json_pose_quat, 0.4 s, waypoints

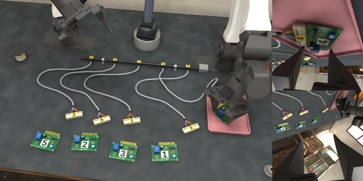R 280 -78 246, 28 66 -70, -53 71 46, 75. L 287 303 18, 39 -33 -86, 66 75 1, 60. Camera 842 171 789, -60 -15 -79, -24 97 -1
{"right": {"position": [0.280, -0.078, 0.246], "rotation": [0.233, -0.214, 0.896, 0.313], "gripper": 0.075}, "left": {"position": [0.287, 0.303, 0.018], "rotation": [0.249, 0.342, 0.901, -0.091], "gripper": 0.060}}

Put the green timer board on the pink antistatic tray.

{"left": {"position": [0.279, 0.301, 0.028], "rotation": [0.241, 0.339, 0.905, -0.096]}}
